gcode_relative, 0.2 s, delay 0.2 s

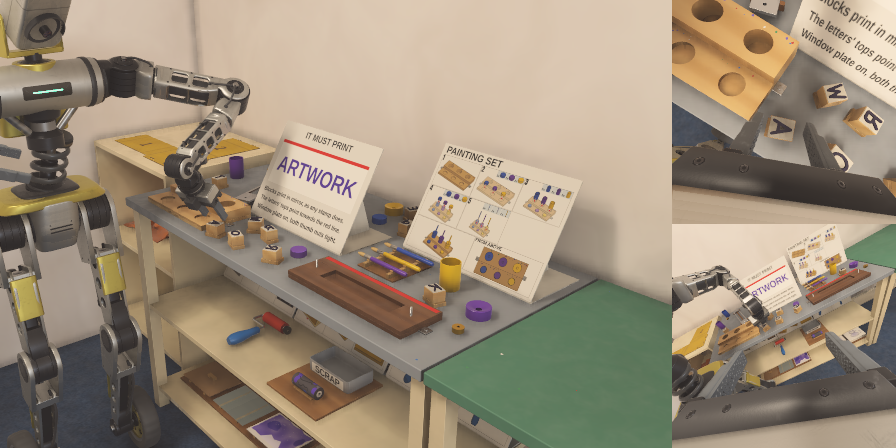R 388 -172 1141, 10 92 -38, 97 -18 -18, 110. L 261 351 867, -20 55 -81, 94 34 0, 56. Base. Camera 1905 -589 1579, -71 60 -37, 64 76 0

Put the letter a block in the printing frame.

T2 G91 G1 X-1.1 Y0.4 Z-5.1 A-0.3 B-0.4 C-0.5 S56.2
